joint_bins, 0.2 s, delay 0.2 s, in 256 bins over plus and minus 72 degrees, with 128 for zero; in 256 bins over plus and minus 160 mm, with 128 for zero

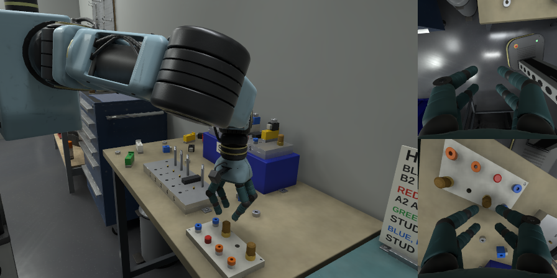R joints 82 86 -106 123 -104 71 114, 351 -347 927, 0 0 -100, -27 96 0, 27, tips 19 -22 131, 19 21 131, -19 21 131, -19 -21 131. L joints 98 124 -99 135 -95 91 -94, 246 450 1030, 0 0 -100, -25 -97 0, 32, tips 19 24 131, 19 -24 131, -19 -24 131, -19 24 131. Torso joints 780. Base. Camera -93 -752 1288, 64 71 -30, 74 -67 2

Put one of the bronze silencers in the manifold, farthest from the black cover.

127 128 127 127 127 126 128 61 128 128 128 128 128 128 128 128 128 128 128 128 128 128 128 128 128 128 128 73 128 128 128 128 128 128 128 128 128 128 128 128 128 128 128 128
